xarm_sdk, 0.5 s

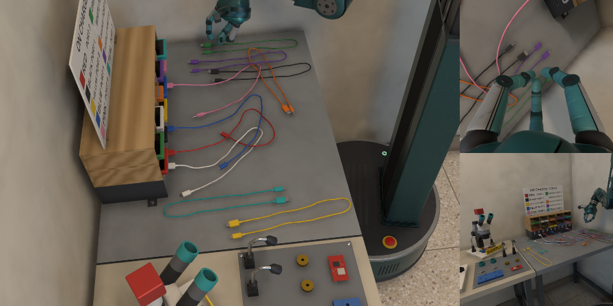R 499 -74 117, 46 1 -89, 48 -85 23, 10, tips 0 -11 153, 17 10 156, -8 5 154. Base. Camera 245 1081 1058, 13 -61 -78, -99 -14 -6
arm.set_servo_cartesian([499.2, -73.6, 117.1, 165.3, -23.0, 35.4])
arm.set_gripper_position(58)
arm.move_thumb(0.0, -10.9, 153.5)
arm.move_index(16.8, 9.7, 155.9)
arm.move_middle(-8.5, 4.9, 153.6)
base.move(0.0, 0.0, 0.0)

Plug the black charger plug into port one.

arm.set_servo_cartesian([500.6, -73.5, 126.0, 164.6, -24.5, 34.7])
arm.set_gripper_position(53)
arm.move_thumb(0.0, -9.2, 152.7)
arm.move_index(17.4, 9.8, 156.0)
arm.move_middle(-7.9, 4.3, 152.9)
